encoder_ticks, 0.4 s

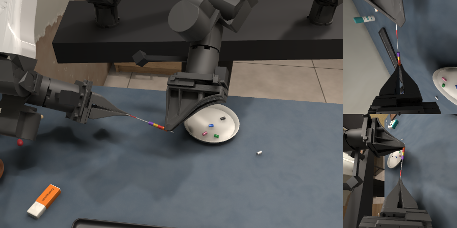R joints -14 49 88 78 37 103, 443 -228 71, -15 86 -49, 64 -29 -71, 0. L joints 50 43 86 4 118 102, 489 -141 85, 78 -19 -60, -53 33 -78, 5. Camera 913 -154 525, -72 3 -70, 3 100 1
1890,2608,3051,2939,2473,3216,0,2614,2539,3024,2094,3392,3210,5

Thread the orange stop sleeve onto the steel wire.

1890,2608,3051,2939,2473,3216,0,2615,2539,3024,2094,3389,3210,0
